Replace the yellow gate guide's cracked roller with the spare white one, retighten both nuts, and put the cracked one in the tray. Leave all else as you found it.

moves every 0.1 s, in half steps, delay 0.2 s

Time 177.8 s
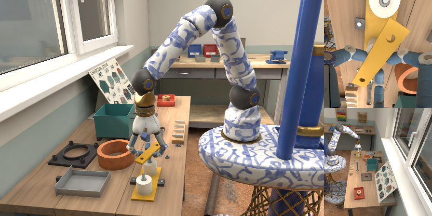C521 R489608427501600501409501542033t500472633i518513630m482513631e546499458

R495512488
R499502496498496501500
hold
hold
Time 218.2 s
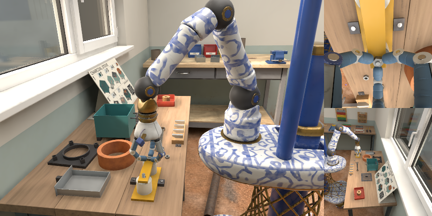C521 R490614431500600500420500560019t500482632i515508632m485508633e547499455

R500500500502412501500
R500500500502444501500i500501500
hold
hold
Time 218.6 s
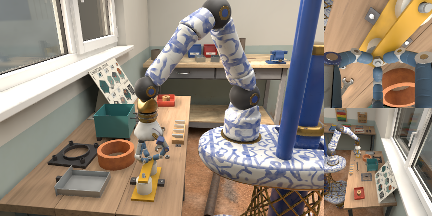C521 R490614431500600500400500499023t500481632i517509633m483509633e545499458

hold
R500500500500494500500t500505500i496498500m505498500
R499500502500488500500
R501498502500488500500t500505500i496498500m505498500
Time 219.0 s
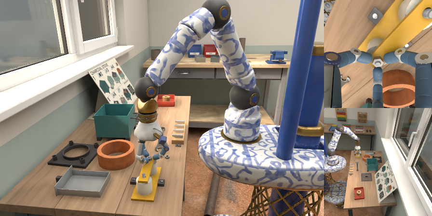C521 R490614431500600501400500494022t500481632i516509633m483509633e545499458

R502498501500488500500t500501500i496497500m505497500
R500500500501486498500t500499500i500500499m502498500
R500500500501494498500t500504497i493496495m507496495
R500500500498526499500t500509494i488493490m512493490
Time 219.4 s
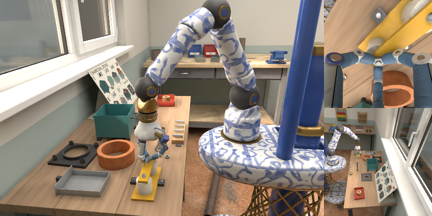C521 R490614431500600501401500486015t500485633i513508634m487507634e545499459

R502500501499562502500t500510493i486491489m514492488
R502498501500580500500t500508495i488493491m512493490
R500498500500584500500i488493491
R500498500500584500500t500509494i486492489m514492488
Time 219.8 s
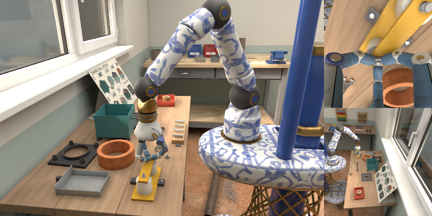C521 R490615431500600500401500513012t500486631i512508632m488506632e545499458

R500498500500584500500i487493491m513493490
R500498500500584500500t500507495i488493491m511493491
R500498500499578502500t500508495i487493491m512492491
R500500500499548502500t500510493i484493488m513491488
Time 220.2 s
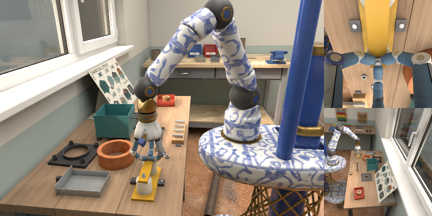C521 R490614431501600500427501568013t500486632i513507632m489507632e547499455

R500500500500518500500t500512492i482494487m514489487
Rt500513491i480494486m514487486
hold
Rt500510494i485494490m511490490
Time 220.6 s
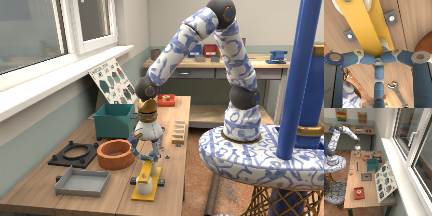C521 R490614431500600500449500586014t500485632i515505633m490509633e548499454

Rt500503498i494498497m504496497
Rt500499500i501500500m500501500
Rt500498500i501501500m499501500
R500496500t500498500i502501500m498501500
R499478502500498500500t500497500i502502500m497501500
R503460505500492500500t500496500i504503500m494502500
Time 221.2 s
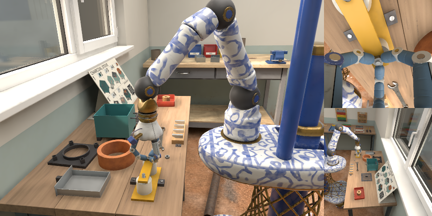C521 R490614431500600500449500586016t500484632i516505633m489510633e548499454

R510460516500472500500i502503500m495501500
R518470531500446500500i501503500m496500500
R528484546500420500500i499502500
R533494556501402498500
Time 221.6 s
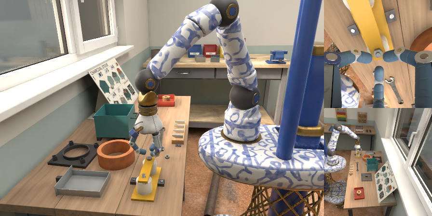C521 R491608432500600500441500581024t500480633i519508633m484511633e551497457

R538500562502390499500
R537502564502386501500
R538512562500390500500
R533528556501400498500
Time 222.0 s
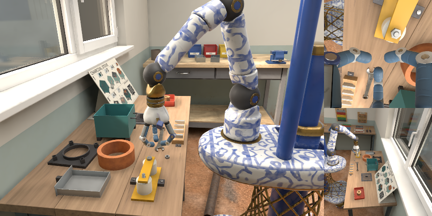C521 R499606445500600500401500515026t500479633i518510633m483511633e560492467

R525552541502424499500
R517568526502448499500
R509562513500474500500
R503546505500492500500
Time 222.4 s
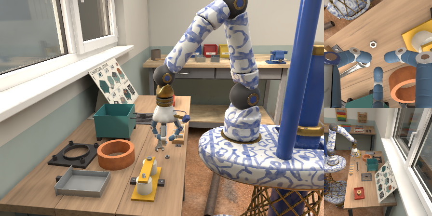C521 R505612455500600500410500457026t500479633i518510633m483511633e560492469

R502526501
hold
R500500500
hold
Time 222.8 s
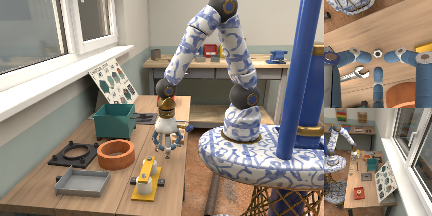C521 R506623456501600500416501446026t500479633i518510633m483511633e552494468

hold
hold
R500510500500486500500e492504491
R498522499500474500500
R498528501500476500500
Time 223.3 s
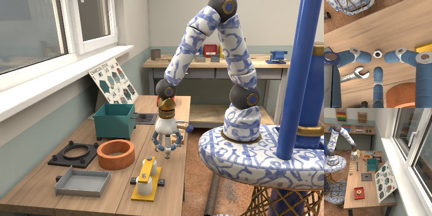C521 R506623456500600500416500446026t500479633i518510633m483511633e553494468

R499526502500482500500
R500520500500490500500
R500514500500496500500
R500508500
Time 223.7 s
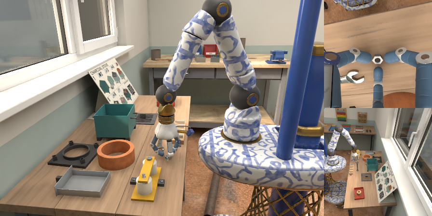C521 R506628457501600500426501433026t500479633i518510633m483511633e548496466

hold
hold
Rt500503500i497499500m502498500
Rt500505500i495498500m504497500
R500500500500498500500t500505500m504497500
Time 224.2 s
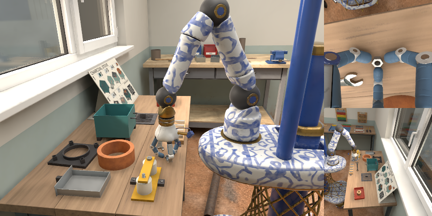C521 R506630456501600500427501432025t500479633i518510633m483511633e546497466

Rt500504500i495497500m505497500
Rt500504500i496497500m505497500
R501502502500498500500t500499500i498499500m501500500
Rt500501499i497499498m503499498
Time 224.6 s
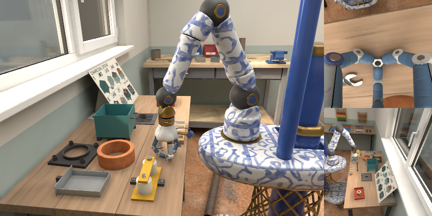C521 R506630456501600500427500431014t500484633i513508633m487507633e546497466

R502502501t500503497i495497496m505497496
R500494500
R500486500
R500480500
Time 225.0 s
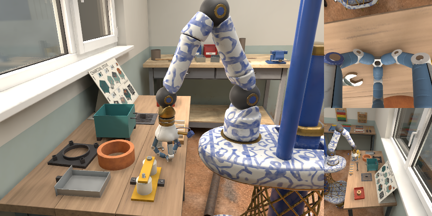C521 R506630457501600500428501431014t500485632i512507632m488507632e546497466

R500474500
R500460500
R499444498500496500500
R495428488500480500500
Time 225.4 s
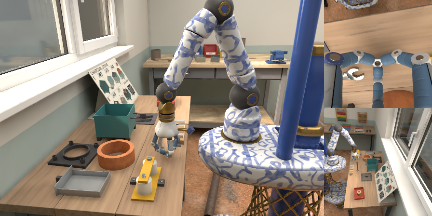C521 R506625457501600500428501431013t500485632i512507632m488507632e550496467

R489422474500458500500
R483438453500432500500
R477462439501410498500
R473482429501394498500
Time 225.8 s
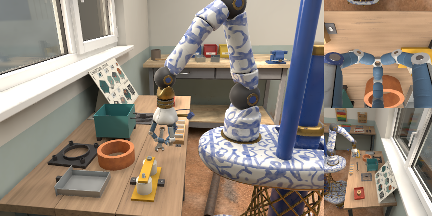C521 R504610453500600500444500417013t500485632i512507632m488507632e560492470

R473494425500388500500
R473500425500388500500
R471500424498386499500
R471500424498386499500
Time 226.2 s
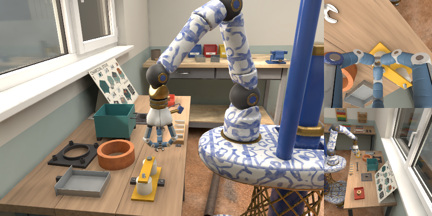C521 R499607438501600501519501402013t500485632i512507632m488507632e556493467

R473500425498388501500
R475500425499388502500
R473500429499390502500
R475500436498402499500e460526480
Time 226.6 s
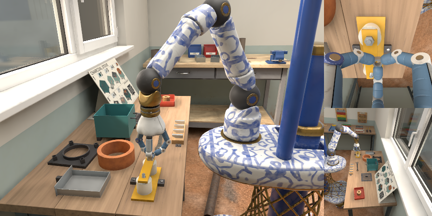C521 R493607422501600501585500448013t500485632i512507632m488507632e546497463

R480502448498420499500
R486508462498444501500m504496497
R492512479499466502500
R497510491499484502500
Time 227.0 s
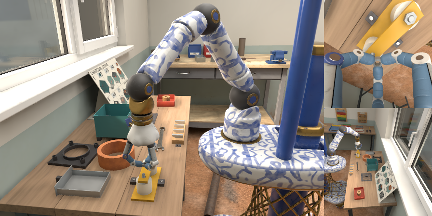C521 R488607409501600501599499512013t500485632i512507632m488507632e537503459

hold
R500500500
hold
R500500500i495497496m506497496
R501510502t500504498i494497496
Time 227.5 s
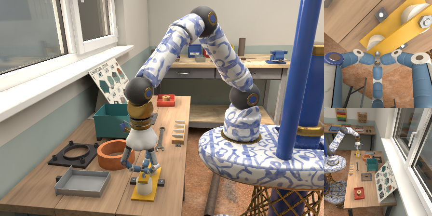C521 R487609407500600501597500523013t500485632i512507632m487506632e535505458

R501520504
R499518502
R500514500m506496496
R500512500
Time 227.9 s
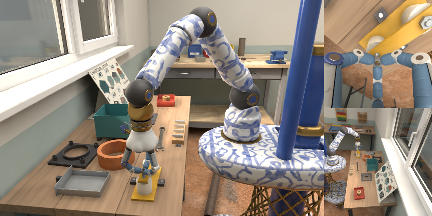C521 R487611407500600501597500523013t500485632i512507632m487506632e534506458

R500510500500502500500
R500506500500514500500
R499502502500534500500
R499502502500568500500
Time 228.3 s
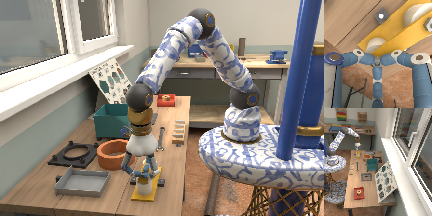C521 R487614407500600500598500521013t500485632i511507631m487506632e533506457

R499502502500600500500
R499502502500614500500
R499502502500616500500
R501502502500616500500i496496497
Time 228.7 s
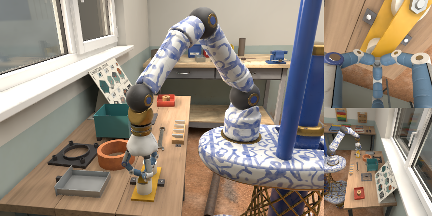C521 R487614407500600500594500466013t500485632i511507631m487506632e536506454

R501502502498618499500
R501502502498618499500
R501502502500616500500
R501502502501616498500e517500472
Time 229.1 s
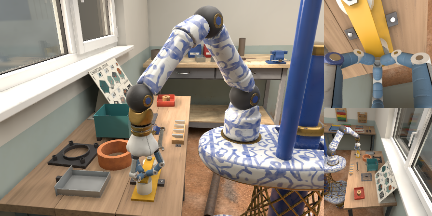C521 R487614407500600500537500407013t500485632i512507631m487507632e539505450

R501502502501618498500
R501502502500618500500
R501502502500616500500
R501502502500616500500
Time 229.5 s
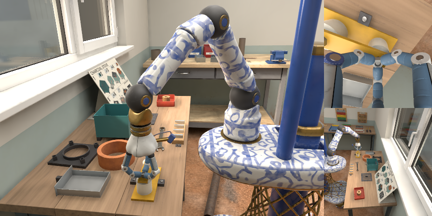C521 R487614407501600500464501407013t500485631i512507631m488507632e542505445

R501502502500618500500
R503502503500618500500
R503502503500616500500
R501502502500618500500e519506472
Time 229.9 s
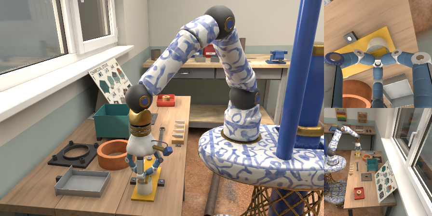C521 R487614407500600500406500465013t500485631i513507632m488507632e545505441

R501502502500618500500
R502502501500616500500i493497497
R502502501500616500500
R502502501499618502500
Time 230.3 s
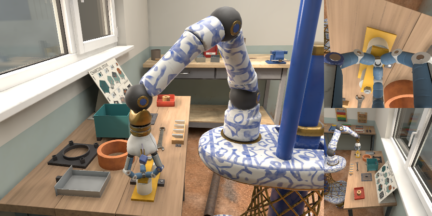C521 R487614407501600500412500548013t500485632i513506632m488507632e548507436

R502502501499618502500
R502502501500616500500
R502502501500608500500e518516468
R502502501500570500500
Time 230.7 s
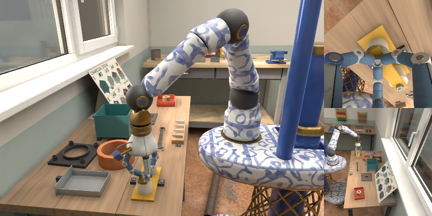C521 R487614407500600500478500598013t500485632i513506632m488506632e552508431

R502502501500528500500
hold
hold
Rt500503498i495498498m504497498
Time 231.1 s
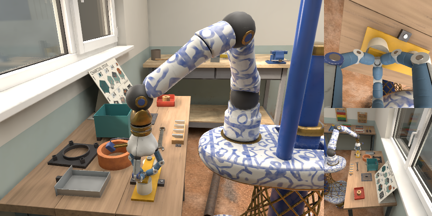C521 R487614407500600500529500596013t500485632i512506632m488506632e554510427

Rt500501499i498499499m501499499
Rt500499500i501500500m499500500
R500502500500490500500t500499500i501501500m499501500
R500502500500450500500t500498500i502501500m498501500
R500500500501408498500t500498500i502501500m498501500
R500498500500388500500t500497500i502501500m498502500
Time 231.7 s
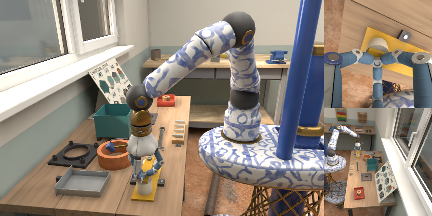C521 R487614407500600500515500599016t500483632i514507632m487507632e553509428

R500500500500382500500i502501500m498501500
R502500501500382500500
R500498500500382500500t500501500
R500498500500382500500t500501500i501501500m499501500
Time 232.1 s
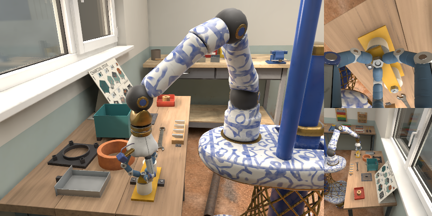C521 R487614407500600500435500576021t500480632i516508632m484508632e550507434

R500498500500382500500e486496519
R500500500501382498500
R500500500501382498500
R499498502500382500500
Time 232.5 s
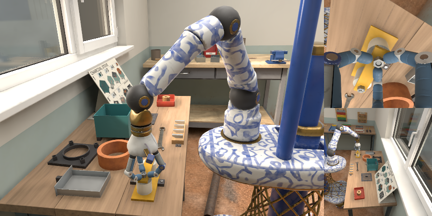C521 R487614407500600500401500510022t500481632i517509632m484509632e547506438

R499498502500382500500t500499501m499501501
R500500500500382500500
R500500500500382500500
R500498500500382500500
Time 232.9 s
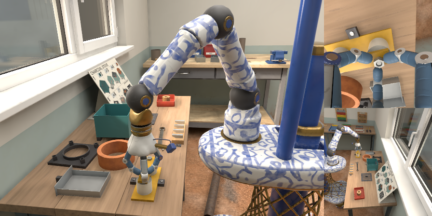C521 R487614407500600500436500423023t500480633i517509632m483510632e543505444

R500498500500382500500
R500500500501382498500e487502517
R502500501501382498500
R500500500500382500500
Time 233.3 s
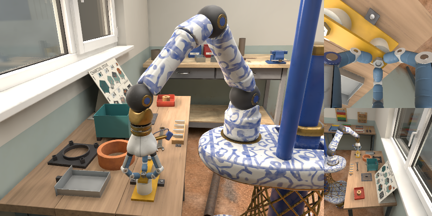C521 R487614407500600500507500400024t500480633i517509632m483510633e540505448

R499500502500382500500
R500500500500382500500
R500498500500382500500
R500498500500382500500
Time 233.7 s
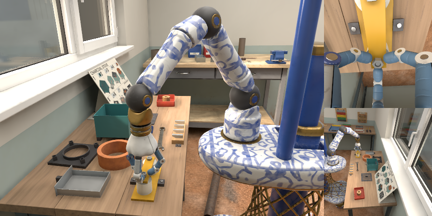C521 R487614407501600500581500442024t500480633i517509632m483510633e537506452

R500500500500390500500
R500500500500432500500
R500500500500476500500
hold
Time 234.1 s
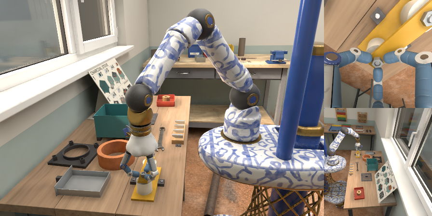C521 R487614407500600501598499519024t500480633i517509632m483510633e533507457

hold
R502498501500498500500t500503500i498499500m503499500
R502498501500496500500t500505500i496498500m505497500
R500500500500496500500t500505500
R500500500500504500500t500505500i496498500m505497500
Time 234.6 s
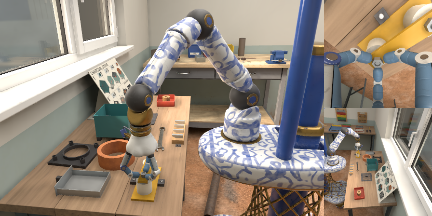C521 R487614407500600501597499523023t500480633i517509632m483510633e532507458

R500500500500546500500t500499499i496498500m505497499
R502500501500592500500i496498500m500500499e519492479
R499500502500614500500t500502498i498499498m502498497
R499500502499620502500t500506498i496498497m505497496
